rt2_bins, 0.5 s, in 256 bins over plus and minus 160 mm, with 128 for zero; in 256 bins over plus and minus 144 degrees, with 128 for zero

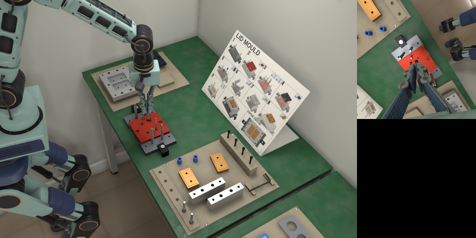R 456 -97 174, 0 -1 -100, -99 16 0, 3. Base. Camera 267 -964 1059, 23 64 -73, 95 -32 1

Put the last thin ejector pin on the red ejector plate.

0 128 136 81 128 128 128 255 128 128 128
